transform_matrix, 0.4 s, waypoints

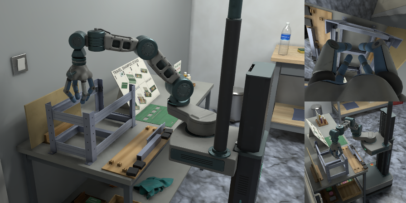R 568 227 275, 4 2 -100, 85 -52 2, 35, tips 0 -27 157, 27 0 156, 0 27 156, -26 0 156. Base. Camera -263 1274 791, 38 -84 -38, -91 -42 1
matrix: 0.520 0.853 0.039 0.568 0.853 -0.521 0.025 0.227 0.041 0.020 -0.999 0.275; gripper: 0.035; thumb: 0.000 -0.027 0.157; index: 0.027 0.000 0.156; middle: 0.000 0.027 0.156; ring: -0.026 0.000 0.156
base: 0.000 0.000 0.000

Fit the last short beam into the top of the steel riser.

matrix: 0.080 0.988 0.132 0.438 0.993 -0.090 0.076 0.122 0.087 0.125 -0.988 0.276; gripper: 0.037; thumb: 0.000 -0.028 0.158; index: 0.028 0.000 0.157; middle: 0.000 0.028 0.157; ring: -0.028 0.000 0.157
